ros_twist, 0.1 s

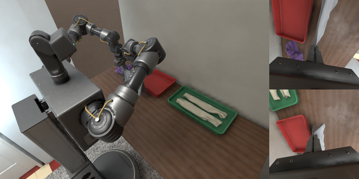R 541 52 1081, 20 -1 -98, -98 0 -20, 4. L 541 242 1081, 20 0 -98, -98 0 -20, 4. Base. Camera -20 -563 1755, 45 57 -68, 73 -68 -9

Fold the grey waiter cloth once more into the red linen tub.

right_twist: {linear: {x: 0.000, y: 0.000, z: 0.000}, angular: {x: 0.00, y: 0.00, z: 0.00}}
right_gripper: {position: 0.006}
left_twist: {linear: {x: 0.000, y: 0.000, z: 0.000}, angular: {x: 0.00, y: 0.00, z: 0.00}}
left_gripper: {position: 0.000}
cmd_vel: {linear: {x: 0.000, y: 0.000}, angular: {z: 0.00}}
